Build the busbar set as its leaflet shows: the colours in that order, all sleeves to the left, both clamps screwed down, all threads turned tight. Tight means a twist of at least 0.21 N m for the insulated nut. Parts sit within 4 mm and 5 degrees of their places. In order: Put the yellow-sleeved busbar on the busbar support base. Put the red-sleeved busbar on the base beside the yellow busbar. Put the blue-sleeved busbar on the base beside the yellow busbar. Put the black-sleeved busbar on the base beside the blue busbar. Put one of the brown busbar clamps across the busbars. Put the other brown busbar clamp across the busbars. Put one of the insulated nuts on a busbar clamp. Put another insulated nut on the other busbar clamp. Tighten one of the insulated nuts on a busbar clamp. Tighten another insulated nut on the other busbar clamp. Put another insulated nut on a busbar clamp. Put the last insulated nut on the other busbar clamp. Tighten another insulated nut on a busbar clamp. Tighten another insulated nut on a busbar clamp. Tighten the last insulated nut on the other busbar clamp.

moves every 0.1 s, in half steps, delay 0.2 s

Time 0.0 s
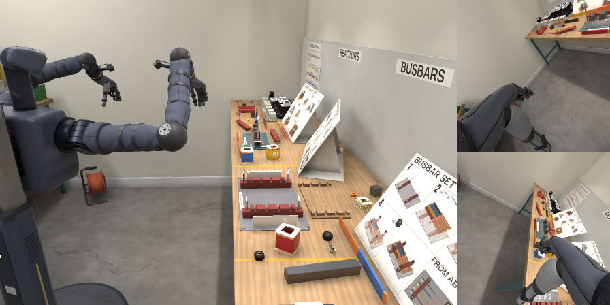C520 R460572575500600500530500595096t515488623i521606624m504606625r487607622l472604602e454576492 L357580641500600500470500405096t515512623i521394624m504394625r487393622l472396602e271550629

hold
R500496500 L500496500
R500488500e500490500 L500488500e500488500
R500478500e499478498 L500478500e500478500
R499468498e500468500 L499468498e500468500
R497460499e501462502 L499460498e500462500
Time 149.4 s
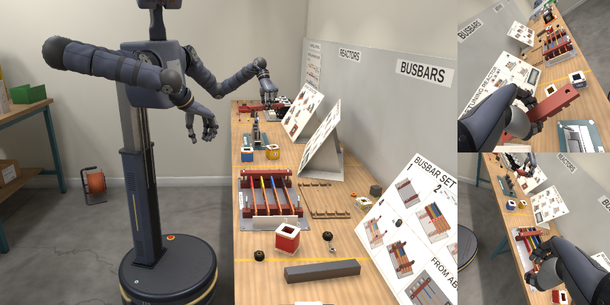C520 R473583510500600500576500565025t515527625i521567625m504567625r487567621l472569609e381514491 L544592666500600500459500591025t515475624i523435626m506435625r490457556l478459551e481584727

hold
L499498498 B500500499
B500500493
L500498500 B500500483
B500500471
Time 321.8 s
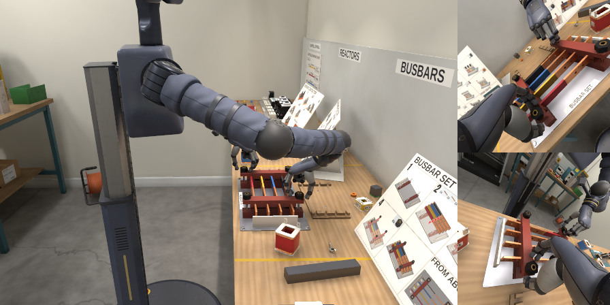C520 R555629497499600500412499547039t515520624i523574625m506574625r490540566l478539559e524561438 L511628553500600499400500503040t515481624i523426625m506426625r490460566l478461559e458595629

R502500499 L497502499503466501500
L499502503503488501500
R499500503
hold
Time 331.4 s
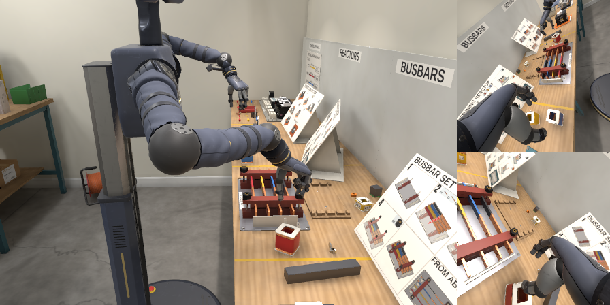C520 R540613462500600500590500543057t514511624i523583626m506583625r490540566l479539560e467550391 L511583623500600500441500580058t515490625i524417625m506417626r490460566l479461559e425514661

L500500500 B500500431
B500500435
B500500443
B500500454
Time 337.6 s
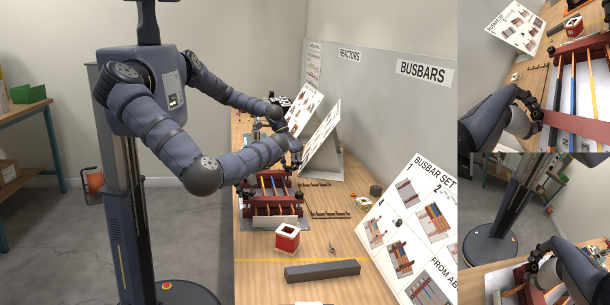C520 R511629497499600500427499568022t515527625i524561626m506566625r490540566l478539560e483577422 L556628553500600500437500578022t515473624i524436626m506436625r490460566l478461560e494573636

R500498500r500500497l501500497 Lt504470488i497517494m499513494r500500497
Rt504536483i498484493m500481491r500500497l500500498 Lt504466485i497520492m499514493r500500497l501500497
Rt505540480i497482492m500479490r500500497l500500498 Lt504470488i497518494m500512495r500500497
Rt505541479i497481492m499478490r500500497l500500498 Lm501511495r500500497l500500498
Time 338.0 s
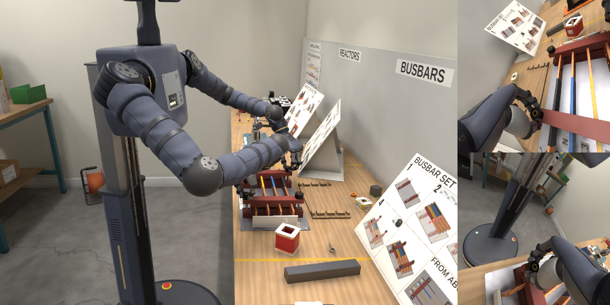C520 R511629497499600500427499568017t515530624i523560625m506565625r490540563l479539557e483577422 L556629553500600500437500578019t515471624i524436625m505438624r490460562l479461556e494573636

Rr500500497l501501498 Lt505466485i496520492m501513494r500499497l500500498
R498498501500506500500t505543477i496480491m498477489l501501498 L499500498500506500500t504470488i497518493m501511495l500500498
R498498501500518500500i495482491r500501497l500501498 L499500498500518500500t504466485i497520492m500513494r500499498l500499498
R497498502500540500500 L499500498500538500500t504462482i497522491m500515493
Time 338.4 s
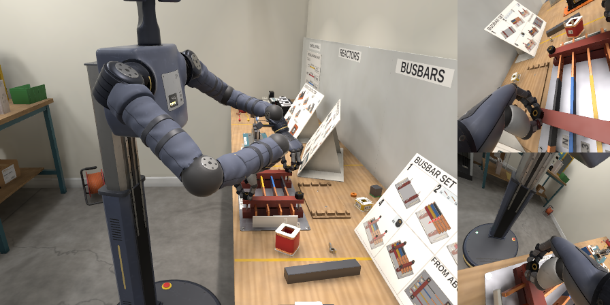C520 R511629497499600500428499569016t516531624i525558625m506565625r490540559l479540554e482577422 L556629553500600500437500578019t515471624i524436626m505438624r490460559l479461553e494572636

R497498502500564500500i496482492m494476488l500501498 L498500497501560502500t504459479i497525490m500516492r499499499l500499499
R498498504500578500500 L496500498501578502500l500499499
R499498506500584500500t511543476i495485493m493475487r499501499l500501499e448506458 L496500498500590500500r500499499
R500498507499584498500t515543476i495488494m493474486 L493500497500596500500r500499499l500499499
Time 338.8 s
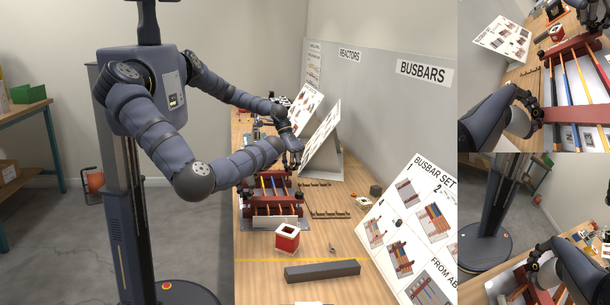C520 R511629497499600500457500590015t510531624i526555624m512566625r490541557l479541552e474579415 L557629553500600501467499595018t518471624i529437625m506439624r490459557l479460552e499571633

R502498506501584497500 L493500497498598501500
R506498506501584497500t517543476m497474487r500502499 L492498496499590503500
R507498503499582498500 L491498497502572503500t497461480i487523490r500499500
R506496501501576497500 L490498500502558503500
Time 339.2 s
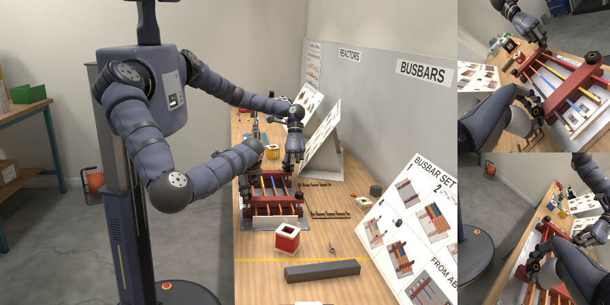C520 R510629498499600500518500598014t511531624i525555624m503566625r490542556l478542551e463582408 L557629553501600499536500593014t523468623i533439625m505440624r490458556l478458551e509574622

R504498502501564497500 L489498502501552502500i486524489m500512494
R506498501499556498500t516543476i495487494m497472486 L489498502501550502500
R507496500499554498500 L491498504504546502500t491461480i487525488m501510494
R507496500499550498500t520543476 L492498503504540502500
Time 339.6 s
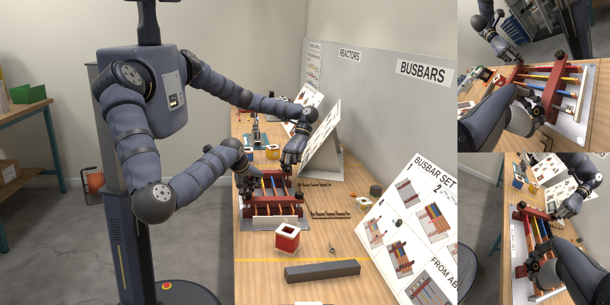C520 R510629498499600501560500580014t509532623i525554623m508567626r490543555l478542551e456587409 L557629552501600499567500574012t526468623i533438625m505443623r490457556l478458551e514574615

R508496497497546499500 L491498504503534501500t488462480i490528487
R508496497496542498500t522544475 L491498504503526501500
R507496496496536498500 L492498506503518501500t484464481i493531486
R508496494499528498500 L492498506503512501500
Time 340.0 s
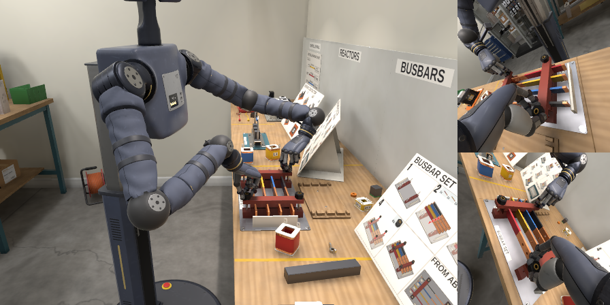C520 R510629499498600501585501552014t507532623i524553623m507567626r490543555l478542551e451596417 L557629552501600499587500550011t530466623i526434626m504446623r490457556l478458551e519573608

R508496494499522498500t523544475m498471485 Lt482465480
R507496493497516499500
hold
hold
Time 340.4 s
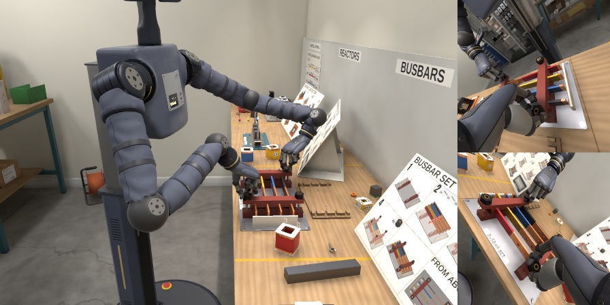C520 R510629499499600501592501538014t507531623i524553623m506568626r490543555l478542551e450598420 L557629552500600499589500545011t530465622i525433626m504446622r490457556l478458551e520573607

Rt518536484i498492496m500477490 L490496507t488472487i496525491m501506496
R507494493t507513497i499497499m500492497 Lt494490497i499509498m501502499
Rt500499500i500501500m500501500 L492494506t500501500i500499500m500499500
Rt500498500i500502500m499502500 L492494506t500502500i499497500m500497500
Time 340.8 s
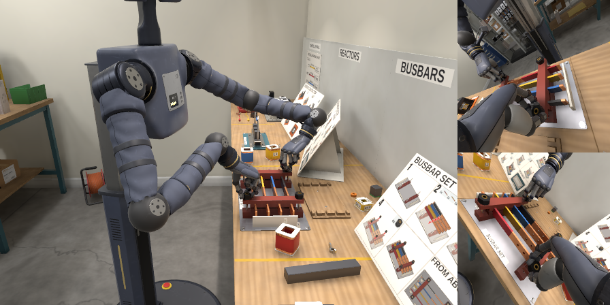C520 R510629499498600501593501537015t507531624i524553623m506568626r490543555l478542551e450599420 L557629552500600499589500545010t530465622i526433626m503446622r490457556l478458551e520573607

R504488492t501498499i500503500m499503500 L492490506t499503500i499496500m500495500
R503480493t501498499i500504500m499504500 L493480507503502501500t499503500i499496500m500494500
R502462492t505489500i500515501m500510500r500498504l501498503 L494460509t492513501i499491499m499481502r500501502l500501504
R500444486499500498500t507481500i501525500m501517499l500499503 L498446511498494501500t487521501i499485499m502473501r500502506l500501503
